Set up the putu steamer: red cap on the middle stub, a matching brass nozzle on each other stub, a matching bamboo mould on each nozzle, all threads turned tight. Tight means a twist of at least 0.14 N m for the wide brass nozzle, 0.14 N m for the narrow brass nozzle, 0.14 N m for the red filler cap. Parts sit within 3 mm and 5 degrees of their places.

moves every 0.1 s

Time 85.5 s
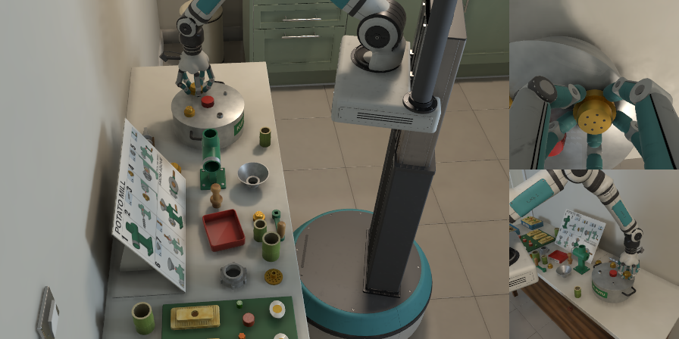C545 R451813662500600500585500553041t500472646i528492647m516524647r484523647l473493647e517676640

R501500500500552500500
R501500500500542501500
R502500500500522501500
hold
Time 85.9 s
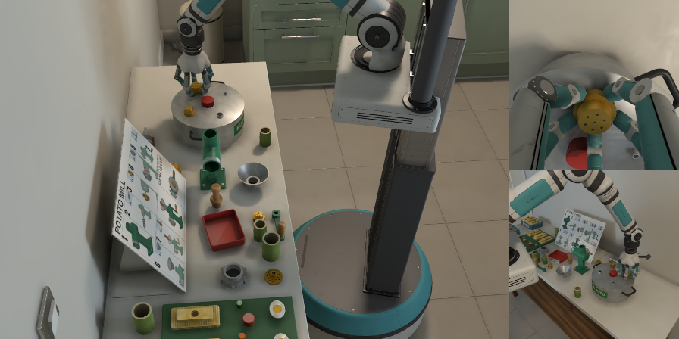C545 R451813662500600500599500487041t500472646i528492647m517524647r484523646l473493647e517676639

hold
R501499500
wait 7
Rm492491495r505492497l511502496
R501499500500499500500t500504499i495502498m496495498r503496499l505501498
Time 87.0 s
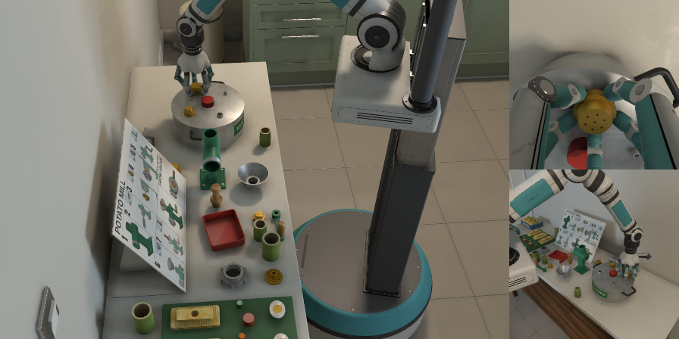C545 R451813662500600500599500487041t500472646i528492647m517524647r484523647l473493647e517676639

R501500500500497500500t500501500i499500500m500499500r501500500l500501500
R502500500500496500500t500499500i501500500m501500500r500501500l499500500
R502500500500496500500m501500500
R501501500500493500500t500499500i501500500m501501500r500501500l499500500
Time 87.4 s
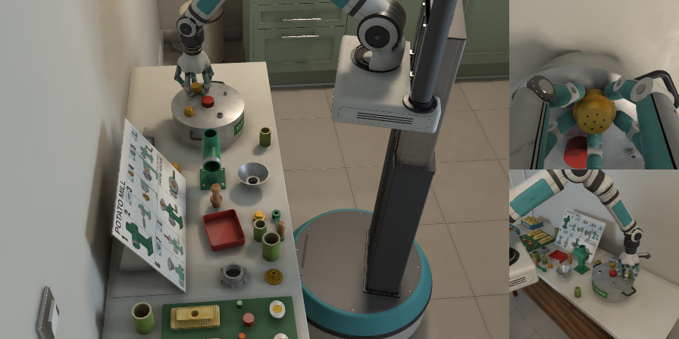C545 R451813662500600500600500493044t500470647i530491647m518525647r483524647l471492647e517676639

R501500500500489500500r499501500
R501499501500478500500t500495499i505498499m503504499r497504499l495499499
R501499501499462500500t500493499i506497499m504505499r496505499l494497499
R501499501499452500500i504498500m503504500l495497500
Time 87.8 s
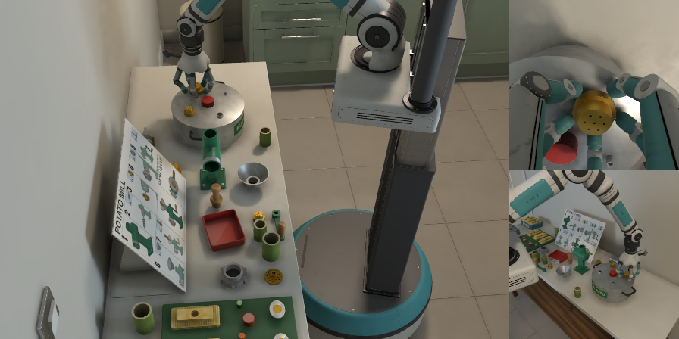C545 R451814662500600500593500536055t500464646i534490646m521529647r480528646l467491646e516676640

R501499500500448501500t500498500m502502500
R501499500500447501500
R501499500500447500500
R501499501500448500500
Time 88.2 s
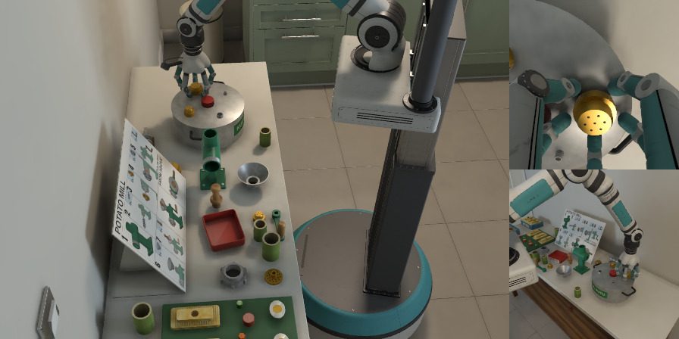C545 R451814662500600500540500592057t500463646i535489647m522530647r479530646l466489647e517676640

R501499501500448500500
R501499501500447500500
R501499500500447500500
R501499500500447500500
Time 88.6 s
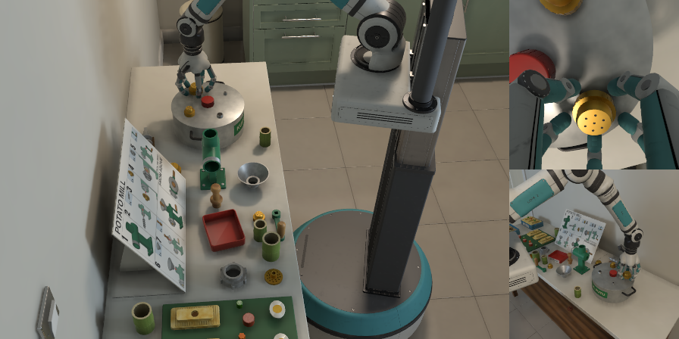C545 R451814663500600500462500593057t500463646i535489647m522530647r479530646l466489647e517676640

R500499500500447500500
R500499500500448500500
R501499500500448500500
R501499500500447500500
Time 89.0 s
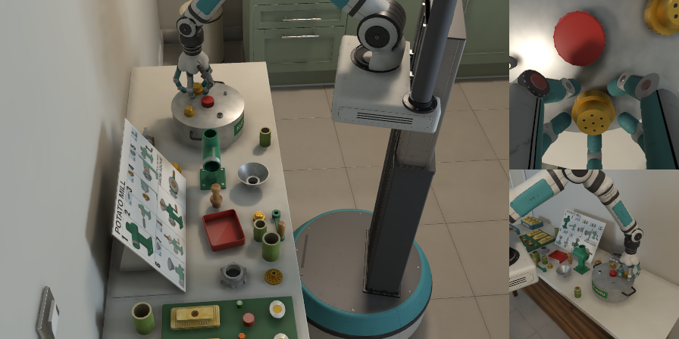C545 R451814662500600500408500538057t500463646i535489647m522530647r479530646l466489647e516676640

R501499500500447500500
R501499500500448500500
R501499500500448500500
R501499500500447500500
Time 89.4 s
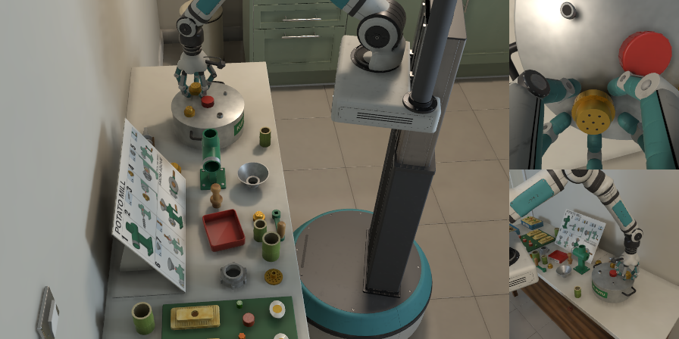C545 R451814662500600500408500461057t500463646i535489647m522530647r479530646l466489647e516676640

R501499500500447500500
R501499500500447500500
R502499501500448500500
R502500501500448500500
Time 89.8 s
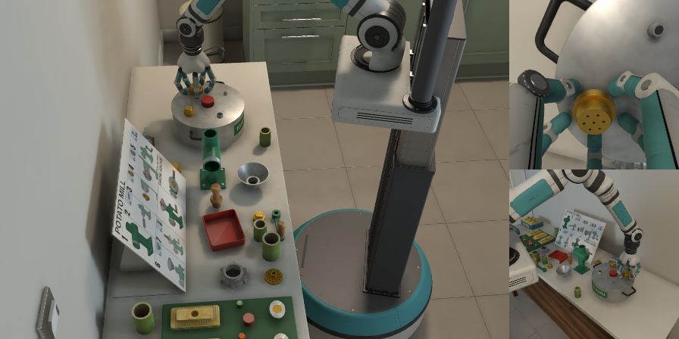C545 R451814663500600500464500407057t500463646i535489647m522530647r479530646l466489647e516676640

R501499500500447500500
R501499500500447500500
R501499500500447500500
R501499500500448500500
